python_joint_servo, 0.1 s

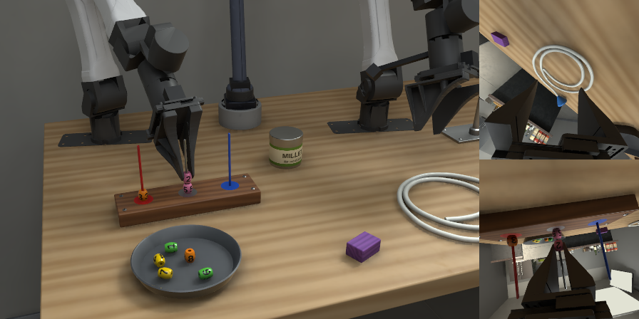R joints 34 -15 147 -5 100 8, 358 -128 862, 76 30 -59, -36 93 0, 15. L joints -9 -25 131 42 85 35, 323 300 910, 54 -1 -84, -56 74 -37, 75. Camera 1150 -116 1277, -89 9 -45, 10 99 -1
right.servo_j([0.597, -0.263, 2.565, -0.095, 1.752, 0.135])
right.gripper.move(0.015)
left.servo_j([-0.154, -0.430, 2.286, 0.726, 1.478, 0.602])
left.gripper.move(0.075)

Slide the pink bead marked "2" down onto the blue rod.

right.servo_j([0.597, -0.306, 2.505, 0.008, 1.753, 0.135])
right.gripper.move(0.011)
